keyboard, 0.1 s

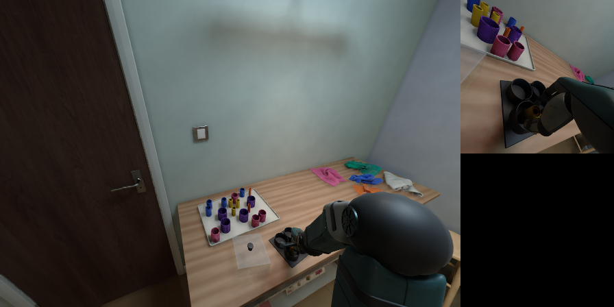R 287 690 438, 1 100 1, 28 -1 96, 20, tips 15 22 124, 15 71 125, 7 44 70. Base. Camera 1530, 0 44 90, 100 0 0

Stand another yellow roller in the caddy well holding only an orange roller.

> r4
